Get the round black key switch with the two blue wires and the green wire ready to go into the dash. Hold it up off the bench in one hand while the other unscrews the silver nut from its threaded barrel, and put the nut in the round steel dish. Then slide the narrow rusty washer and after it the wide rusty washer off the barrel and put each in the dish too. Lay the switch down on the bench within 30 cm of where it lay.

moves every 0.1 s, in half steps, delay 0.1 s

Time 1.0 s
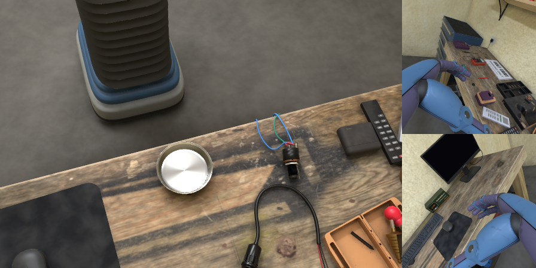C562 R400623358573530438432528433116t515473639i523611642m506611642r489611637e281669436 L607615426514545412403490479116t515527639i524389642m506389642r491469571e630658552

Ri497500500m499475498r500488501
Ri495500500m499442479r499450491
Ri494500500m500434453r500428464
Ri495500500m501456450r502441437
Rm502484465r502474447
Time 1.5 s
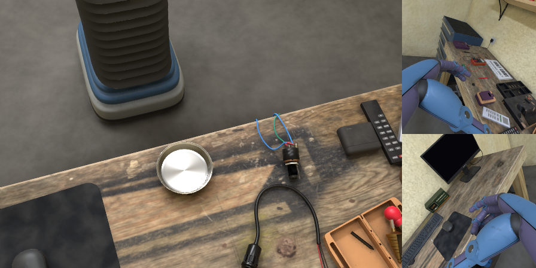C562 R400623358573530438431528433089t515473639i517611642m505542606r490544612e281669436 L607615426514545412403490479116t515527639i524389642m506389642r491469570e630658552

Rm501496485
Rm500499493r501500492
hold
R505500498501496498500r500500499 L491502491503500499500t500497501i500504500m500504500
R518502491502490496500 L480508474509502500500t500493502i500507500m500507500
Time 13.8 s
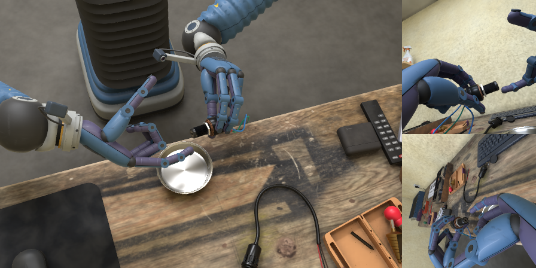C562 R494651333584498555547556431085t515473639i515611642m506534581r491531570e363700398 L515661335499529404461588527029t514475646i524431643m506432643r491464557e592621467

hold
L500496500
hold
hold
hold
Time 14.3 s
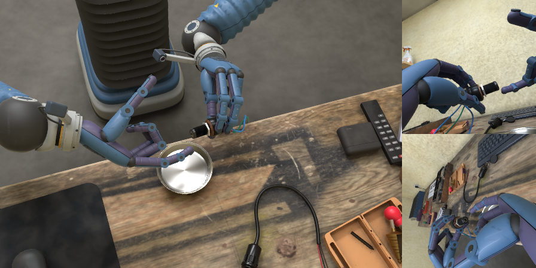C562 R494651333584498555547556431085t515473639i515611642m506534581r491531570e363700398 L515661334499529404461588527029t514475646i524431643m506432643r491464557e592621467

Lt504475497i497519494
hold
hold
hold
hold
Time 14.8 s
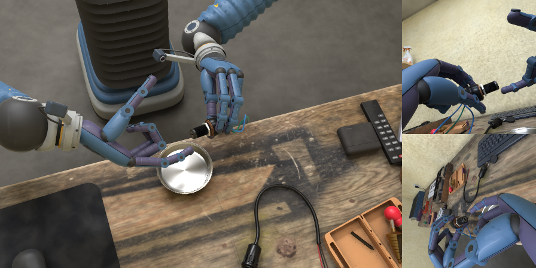C562 R494651333584498555547556431085t515473639i515611642m506534581r491531570e363700398 L515661334499529404461588527029t515476646i524430643m506432643r491464557e592621467

hold
R508496506500502500500 Lt501476498
R517498511497504501500
R526500516497506501500
R531500519498506499500
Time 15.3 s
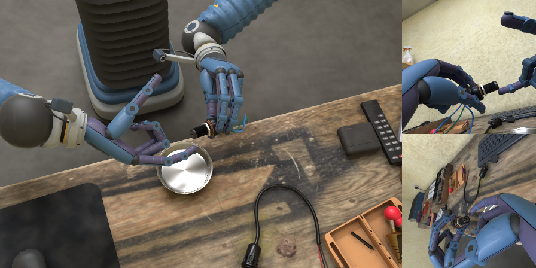C562 R496651334585499553545555430085t515473639i515611642m506534581r491531570e364700398 L515661334499529404461588527029t515475646i524430643m506432643r491464557e592621467

R531500519
R525500517500502500500
R518498514500500500500
R511498510501498498500
R506496505
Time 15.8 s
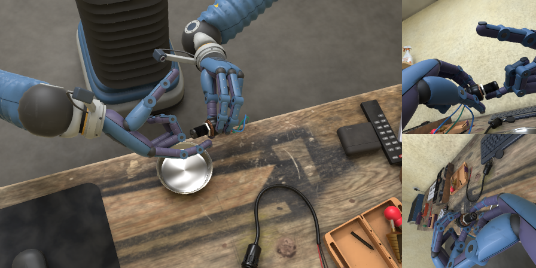C562 R503652338586498552544555429085t515473639i515611642m506534581r491531570e366702399 L515661334499529404461588527029t515475646i524430643m506432643r491464557e592621467

hold
R499496502
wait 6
R497494505499498502500
R496490507
R498486508498498504500
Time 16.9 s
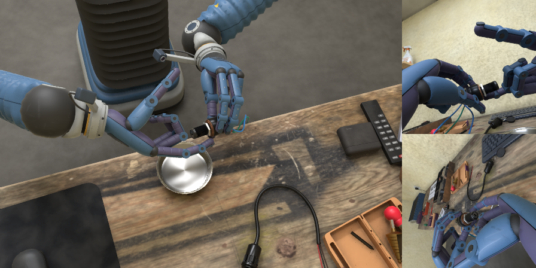C562 R503652338585498552545555430085t515473639i515611642m506534581r491531570e367702399 L515661334499529404461588527029t515475646i524430643m506432643r491464557e592621467

R501484507497498505500
R503478508494498511500
R504476509491500513500
R505474512491502513500
R505476516491506513500i501497501
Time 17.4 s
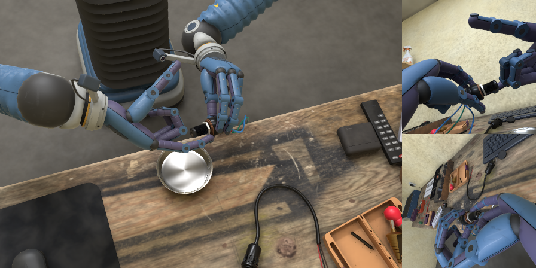C562 R503648340584506553541555428086t515473639i514614641m506534581r491531570e366696396 L515661334499529404461588527029t515475646i524430643m506432643r491464557e592621467

R503480520492510511500i500496501
R501484523493514510500
R499490527495516504500i499496501
R499494529496516500500i498495501
R495502527499518497500i498496501
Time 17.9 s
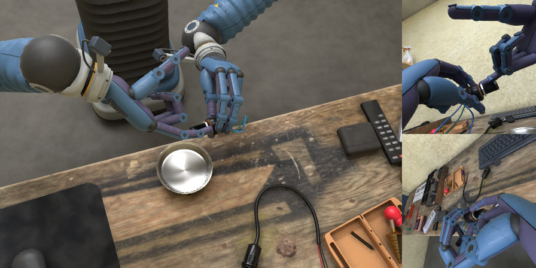C562 R504645344588517544529553420085t515473639i517612642m506534581r491531570e362690395 L515661335499529404461588527029t514476646i524431643m506432643r491464557e592621467

R494508524502516492500i497495501
R494514520504512488500
R493518514505510487500i498501500
R492518507506506485500
R493518501507500483500i500502499
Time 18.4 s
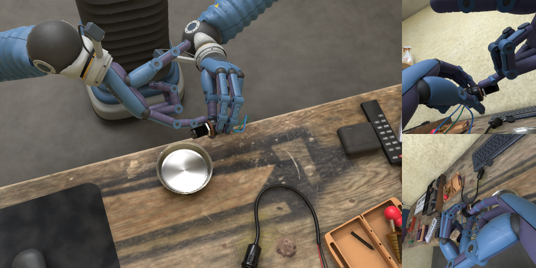C562 R503647348594510531522552417083t515473639i514607643m506534581r491531570e356697398 L515661334499529404461588527029t514476646i524431643m506432643r491464557e592621467

R493518496508496484500i500504499
R494518490507492486500i500506498
R498514483507488488500i500508498
R500512478507486490500i499509498
R501506476505484496500i499512497 Lt505475498i498517495
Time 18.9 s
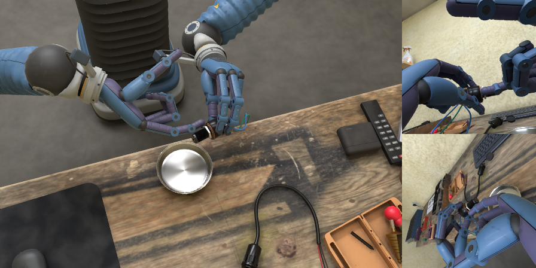C562 R501651346593495535532553422081t515473639i515603644m506534581r491531570e355706403 L515661334500529404461588527029t512476646i523432643m506432643r491464557e592621467

R503502477503482499500i500515497
R505494478501482503500i500516496
R508488480497482505500i501517496
R510480485495486509500i503519495
R510478489493488512500i504520495
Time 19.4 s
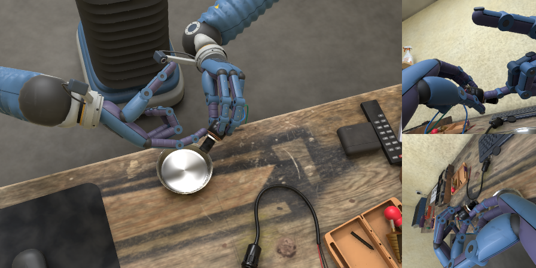C562 R501652341587495549543555429081t515473639i511603644m506534581r491531570e361704400 L516661334500529404461588527029t514476646i523432643m506432643r491464557e592621466

R512472495491492513500i506520495
R512472502489496512500i505512496 Lt502468496i498519493m500519493
R511474510488502514500i503503499
R506476514491506513500i500493502
R503478520492510511500i498489504
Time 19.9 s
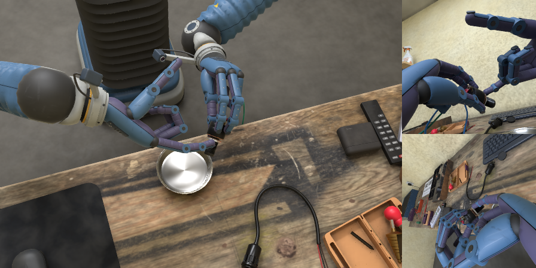C562 R504647340585509553540555427091t515473639i517624638m506534581r491531570e365693395 L515661334500529404461588527026t515475646i525434643m506433643r491464557e592621467

R503486524493514510500i498490503
R499488527494516503500
R497494528496516500500
R496502525497516496500
R495504522499516493500
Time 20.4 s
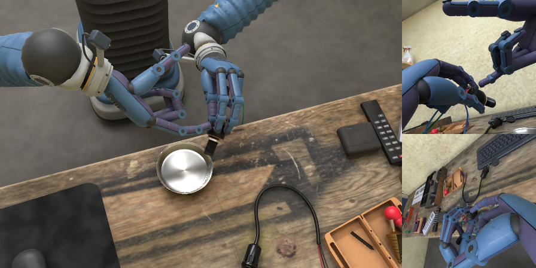C562 R504645345590517541526553419085t515473639i515612642m506534581r491531570e359689395 L515661334499529404461588527026t514475646i525434643m506432643r491464557e592621467

R492510519502514488500
R493516514506510485500
R492518507506504485500
R493518501506502485500
R493518496507498483500
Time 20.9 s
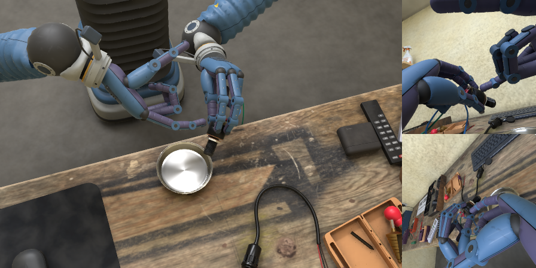C562 R503648348595507531523552418085t515473639i515611642m506534581r491531570e354698399 L515661334499529404461588527027t514475646i525434643m506432644r491464557e592621467

R494516490507492483500
R495512484507488488500
R498510478506486492500
R500502478503484495500
R501498480501484498500 Lt504469496m499520491
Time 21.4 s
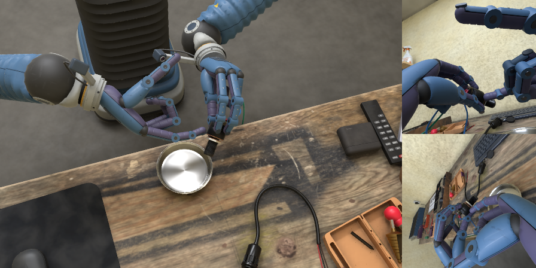C562 R501652345592493538535554424085t515473639i515611642m506534581r491531570e355705402 L515661334499529404461588527026t514475646i525434643m506432644r491464557e592621467

R501494489500490500500
L497496505
Ri502505499
hold
hold
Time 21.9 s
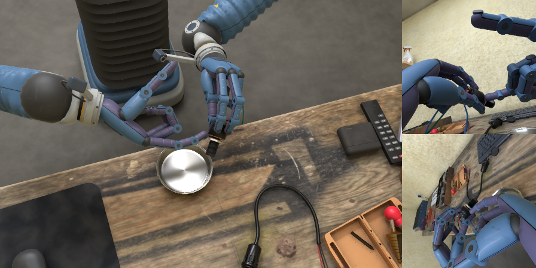C562 R501652342589492545541554427085t515473639i515610642m506534581r491531570e358705401 L515661334499529404461588527027t514476645i524435643m505433643r491464557e592621467

hold
R504492493498492504500
R505486487497486505500
R507480486495486509500
R507480490494490511500
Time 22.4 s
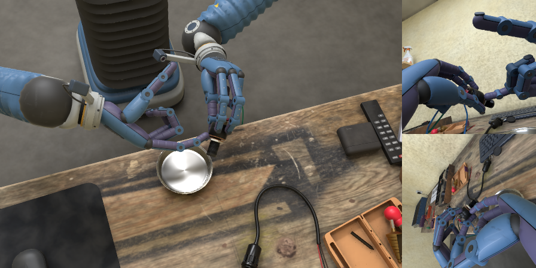C562 R501652341588494548543555428084t515473639i514610642m506534581r491531570e360702400 L515661334500529404461588527028t514476645i524435643m505432643r491464557e592621467

R506484497495494509500
Ri502504500
R501496503
hold
R499494502i501505499
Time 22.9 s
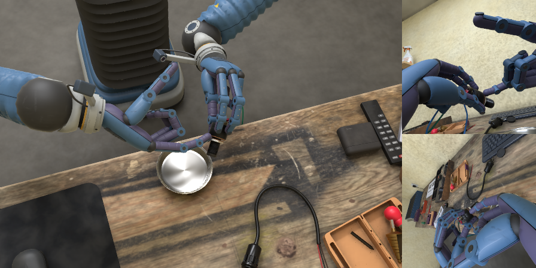C562 R502650339585501553544556429084t515473639i515610643m506534581r491531570e363697397 L515661334500529404461588527028t514476645i524435643m505432643r491464557e592621467

R490492497
R478492491i501505498
R463490485
R451488481i500498500 Lt502467496i497516494
R456488481i499497501 L501494503503502508500
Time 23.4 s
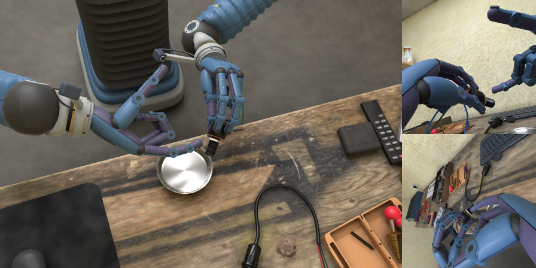C562 R496649337585501553544555429086t515473639i516615641m506534581r491531570e361696397 L515661334499529404461588527028t515476645i525435643m505432643r491464557e592621467

R468490488i499497501 L501494503505506516500
R486492497 L504492502508510524500
L505492503509512530500
L507492504512512533500
L504492505512512533500e527542521
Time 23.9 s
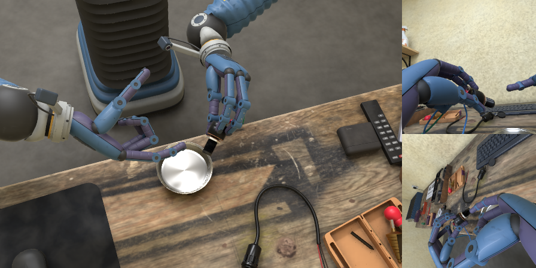C562 R491648334585501553544555429085t515473639i515611642m506534581r491531570e357695397 L515661335486534407447576536028t514477645i524435643m505432643r491464557e596624470

L503490504510512532500e527546521
L504494502510512532500e526550520
R499496502 L506490501512512533500e522554518
L505494503512512533500e520560517
L505496503510512532500t501467496m501520491e517560516
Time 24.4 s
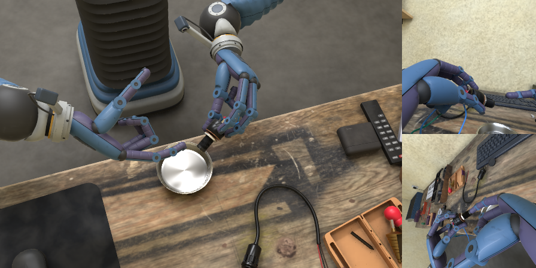C562 R491648334585501553544555429085t515473639i515611642m506534581r491531570e357695397 L515660335467537413432555549028t514477645i524435642m505432643r491464557e603635477

L504492502510514532500e513560514
L504494502512514533500e514560516
L504496502512512533500e508558511
R499494502 L504494502510512532500e506554510
L504496502510512532500t504467497e504554509
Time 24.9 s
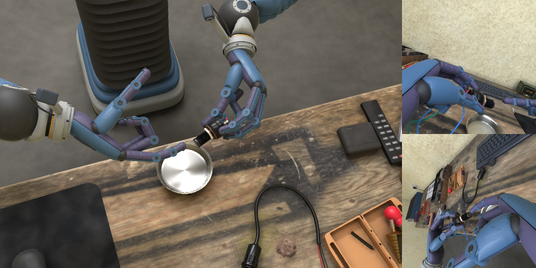C562 R491648334585501553544555429085t515473639i515611642m506534581r491531570e357695397 L515659335445531423426524563028t512477645i524435642m506431643r491464557e608649482

R502500501 L504496502510512532500e501556507
R504500500501498498500 L502494501510512532500e499550506
R507504499502498496500 L502496501510512532500e496544503
R511506497 L502498501511512531500t505467497
R511506497501498498500 L502498501509510525500
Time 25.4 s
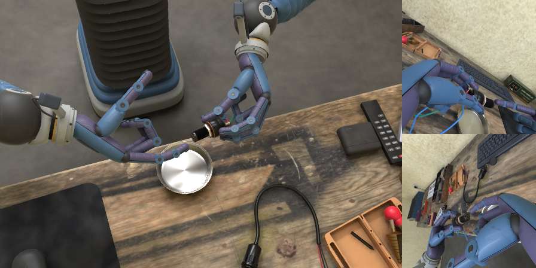C562 R492649334584499554545555430085t515473639i515611642m506534581r491531570e358696398 L515658336429519433431494572028t512476645i524435642m506431643r491464557e609661485

R507502499 L501492503506508519500
R502502501501500498500 L501496503505506516500
R502500501501500498500 L499496502503504511500
L499496502502502505500
R500498500
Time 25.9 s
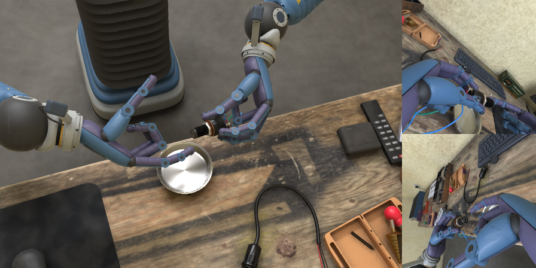C562 R494650333584498555547555431085t515473639i515611642m506534581r491531570e361697398 L515658336422511438437480575028t513476646i524435642m506432643r491464557e610663487

R497498501
hold
hold
Lt505467496
L496496503
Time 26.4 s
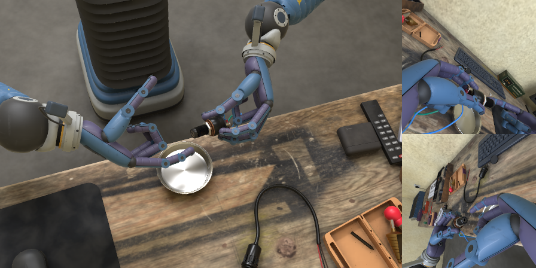C562 R494650333584498555547555431085t515473639i515611642m506534581r491531570e361697398 L515658336422511438437480575028t513476646i524435642m506432643r491464557e610663487

hold
L496498503
hold
hold
hold
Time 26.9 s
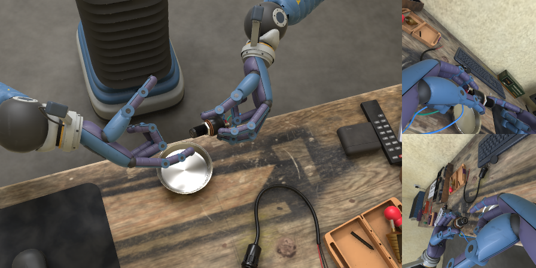C562 R494650333584498555547555431085t515473639i515611642m506534581r491531570e361697398 L515658336422511438437480575028t514476646i524435642m506432643r491464557e610663487

hold
hold
R501496503
R505496507497502501500
R514498512496504503500
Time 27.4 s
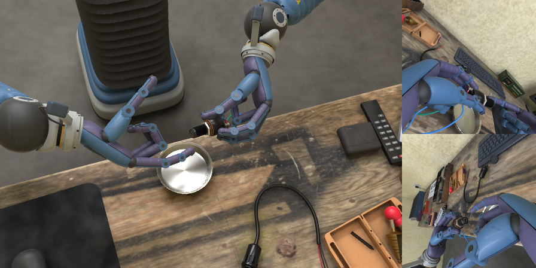C562 R494650333584498555547555431085t515473639i515611642m506534581r491531570e361697398 L515658336422511438437480575028t514476646i524435642m506432643r491464557e610663487

R522498518495506504500
R526498523495506506500
R526498520495504504500
R522498518
R516498513
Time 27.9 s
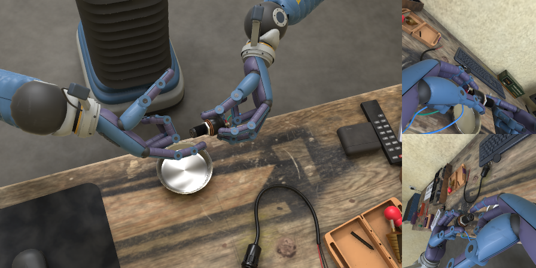C562 R500651337586503551542554427085t515473639i515611642m506534581r491531570e361696397 L515658336422511438437480575028t514476646i524435642m506432643r491464557e610663487

R511498510500498500500
R505494507
R499490506499498502500
R498486508498498504500
R498484508497498505500
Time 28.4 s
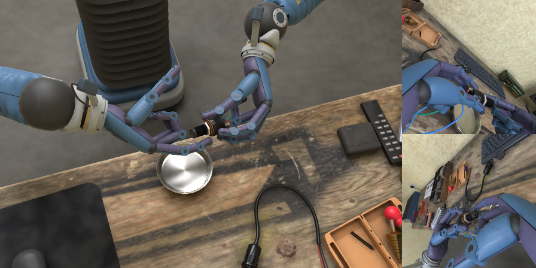C562 R503651339585504552542554427085t515473639i515611642m506534581r491531570e363696397 L515658336422511438437480575028t514476646i524435642m506432643r491464557e610663487

R503480506495498509500
R506476505492498511500
R506474510491502513500
R503476515491506513500i500497501
R502480522492512511500
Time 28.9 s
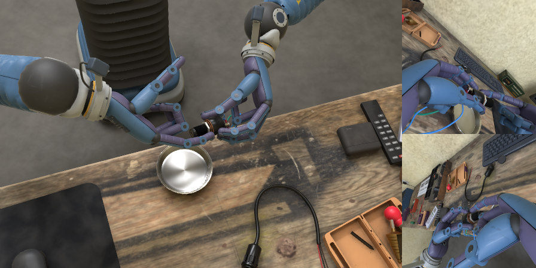C562 R504647340584514552538554425086t515473639i515613642m506534581r491531570e363689394 L515658336422511438437480575028t514477646i524435642m506432643r491464557e610663487

R500484525491514509500i500497500
R497490528494516503500
R496496529496516500500
R493504526497516496500
R491508522500516491500
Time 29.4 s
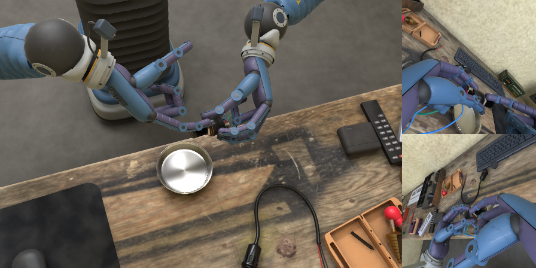C562 R505645346590522538523550417084t515473639i516609642m506534581r491531570e357685394 L515658336422511438437480575028t514476646i524435642m506432643r491464557e610663487

R489512517504512488500
R487516511505510487500i498502500
R490518506506506485500 Lt505466496i497516495m499521490
R490520502507500483500i499503500
R492520494508496484500i499504499
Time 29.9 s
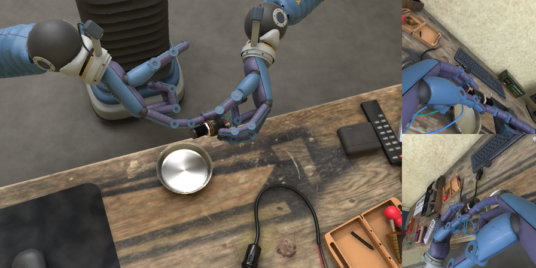C562 R502649349595510530521550416083t515473639i515608643m506534581r491531570e351693398 L515658336422511438437480575028t514476646i524435643m505432643r491464557e610663487

R495520488508492484500i499505499
R496516482508488489500i499508498
R499512477506486492500i498510497
R500504475505484496500i499513497
R501496476504482497500i500506498e531492489
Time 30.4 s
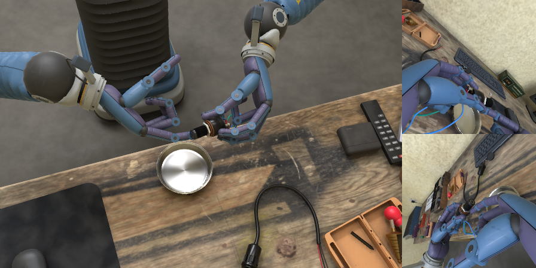C562 R501653345592498539534552422085t515473639i514613642m506534581r491531570e352701401 L515658336422511438437480575028t516476646i524434643m505432643r491464557e610663486

R503488477501482503500i501499500 L499496502t502468496
R503484481499484506500i501496501
R505480487497486510500i501496501
R505478491493490512500
R504482497495494509500i501497501
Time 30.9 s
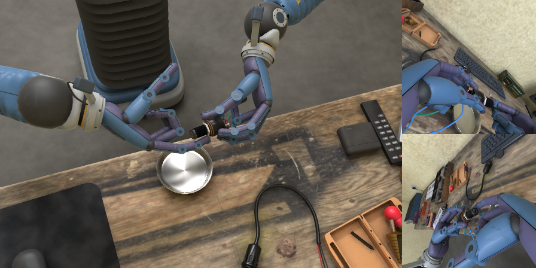C562 R502651340585503552542554428086t515473639i515613641m506534581r491531570e359696397 L515658336422511438437480575028t515476646i524434643m505432643r491464557e610663486

hold
Ri500497501
Ri500497501 Lt501468496m501521491
R499494502i500496501
R503488504499498502500
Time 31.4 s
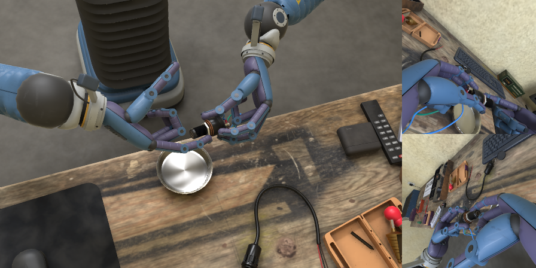C562 R502650340584506553542555427085t515473639i515612642m506534581r491531570e361692396 L515658336422511438437480575028t515476646i524434643m506432643r491464557e610663487

R506480505499496506500
R508476511494500511500
R505476516492506511500
R500480521492510511500
R500486525494512508500i499496501
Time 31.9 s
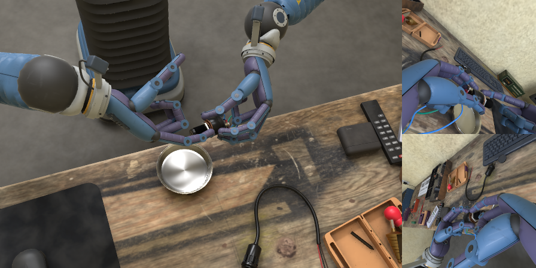C562 R504646341584513552538555425085t515473639i516611642m506534581r491531570e361686394 L515658336422511438437480575028t513476645i524435643m506432643r491464557e610663487

R498490526494516503500
R497496528496516500500
R493502526500516496500
R491508522502516492500
R487512516504512488500i498499500
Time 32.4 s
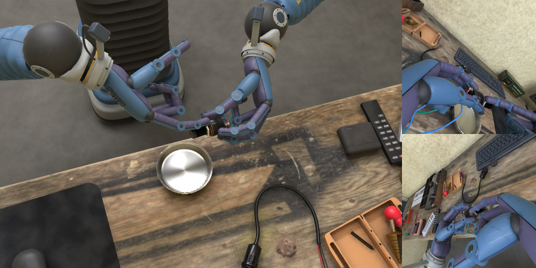C562 R504645347591517538524552418083t515473639i516608643m506534581r491531570e354685394 L515658336422511438437480575028t513476645i524435643m506431643r491464557e610663487

R487514511505508487500i499501500
R488518505506506485500i499502500
R491520500507502483500i500503499
R496520495508496484500 Lt505467497
R498520490507492486500i499505499
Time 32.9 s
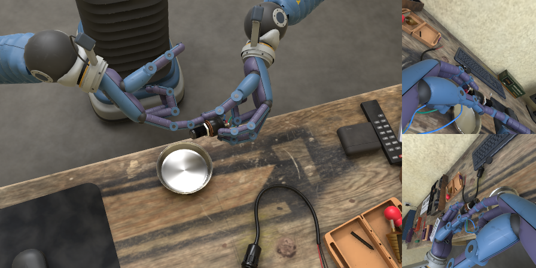C562 R501650348594503533527552419082t515473639i515606643m506534581r491531570e349694399 L515658336422511438437480575028t512476645i524435643m506431643r491464557e610663486

R499516484507488488500i500506499
R498508478506486489500i501506499 L496496503
R500502475505484494500i501505499
R501496476503482499500
R502490479498482504500i501501499
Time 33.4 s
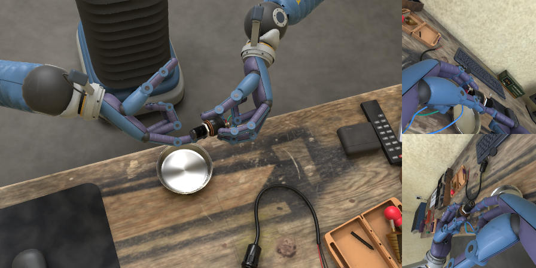C562 R501653343590493544540554426086t515473639i514613642m506534581r491531570e353701401 L515658336422511438437480575027t514476646i524435643m506432643r491464557e610663486

R505486482497484505500
R505480487495486509500i502499500
R505476491493490512500i501498501
R506474497493494514500i501497501
R507474504490498515500
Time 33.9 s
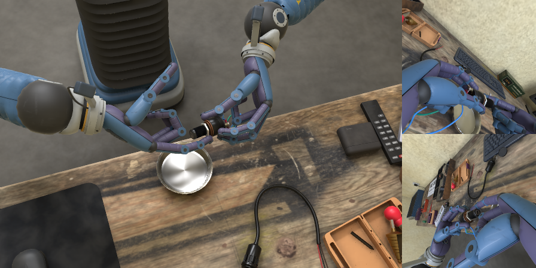C562 R502650340583502555545555430086t515473639i515614641m506534581r491531570e360694396 L515658336422511438437480575027t514476646i524435643m506432643r491464557e610663486

R506474510490502515500i501497501
R503476515491508513500i500497501
R500480521492512511500i500497501
R499484524491514509500i499497501
R498490526493516505500
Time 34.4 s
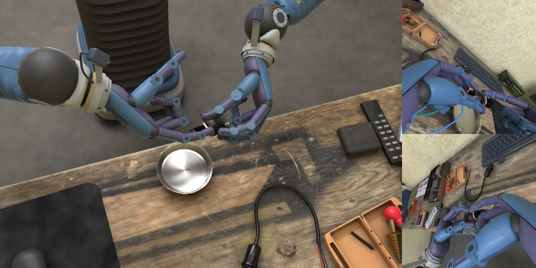C562 R504645342585517549534554423085t515473639i516611642m506534581r491531570e359684393 L515658336422511438437480575027t514476646i524435643m506432643r491464557e610663487

R495496527496516500500i499498500
R493502526500516496500e473510508 Lt505467495
R491508522502516492500i498499500e471518512
R489512517504514488500i498501500
R487516511505510487500
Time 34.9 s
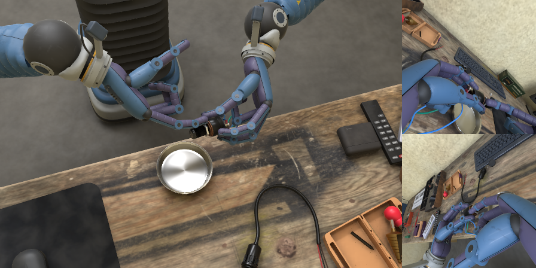C562 R503646348592515535523551418083t515473639i515608643m506534581r491531570e351684395 L515658336422511438437480575028t515476645i524435643m506432643r491464557e610663486

R490518506506504485500i499503499
R493518501507500483500i499503499 Lt503468497
R494520495508496484500i499504499
R497518489507492486500i500505499 L496494503500500500500
R498512483507490488500i501505499
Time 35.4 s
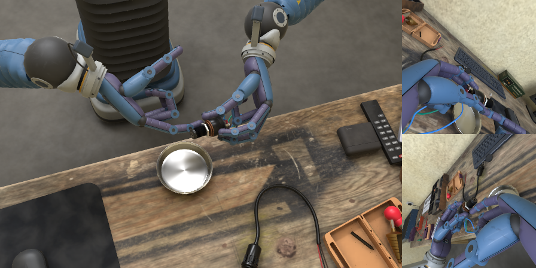C562 R501651348594500535529553420084t515473639i513610642m506534581r491531570e347694399 L515658336422511438437480575028t515476645i524434643m506431643r491464557e610663486

R497508480506486489500
R499502477505484494500
R501496476503482499500i501501500
R504490480498484504500i502500500
R503486481497484505500i502499500
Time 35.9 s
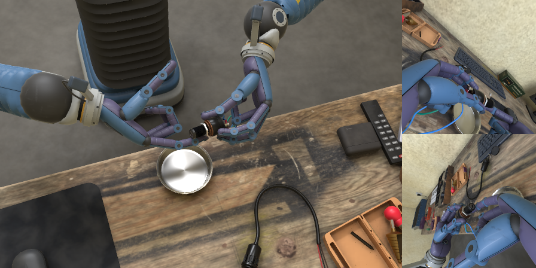C562 R501653343589493546542555427086t515473639i514614642m506534581r491531570e353698400 L515658336422511438437480575028t515476645i524435643m506432643r491464557e610663486

R505480487495486509500i501498500 Lt502468496
R505478491493490512500i500497500
R502482496i500498501
Ri500498501
Ri500498501
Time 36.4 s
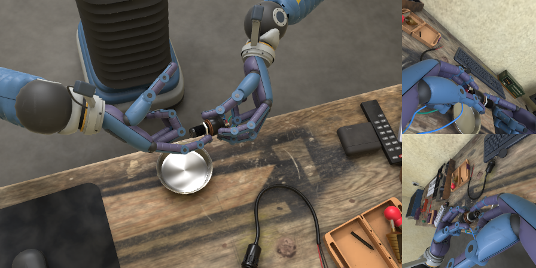C562 R502650339584502555545555430085t515473639i516612642m506534581r491531570e359691396 L515658336422511438437480575028t515476645i524435643m506431643r491464557e610663486

hold
R500494504499500502500i499497501
R504482509495504509500
R508470515490510515500 L499496502
R506466523487516516500i500496501
R504474531490520515500
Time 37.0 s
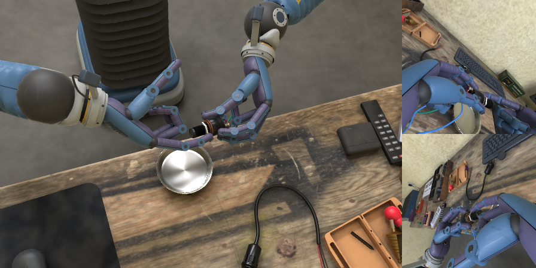C562 R503647340585508552539555426086t515473639i515613642m506534581r491531570e358687394 L515658336422511438437480575028t514476645i524435643m506431643r491464557e610663487

R499486536493524510500i499496501
R496498538496524500500
R490512533501522489500
R485520524505518482500i499500499
R485528510507508479500i499502499
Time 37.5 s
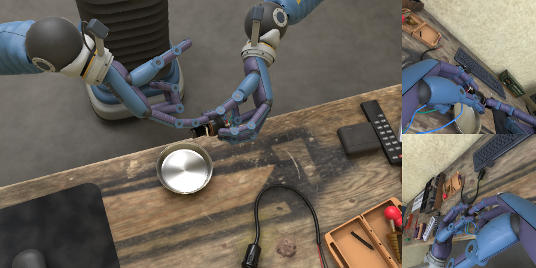C562 R504646348594514532521552417083t515473639i515607643m506534581r491531570e349684395 L515658336422511438437480575028t514476645i524435643m506431643r491464557e610663486

R488530498510500476500i499503499e486554522
R491528482511490479500
R495520470508482484500i500504499
R498504465505478491500i501503499
R500494466503476499500
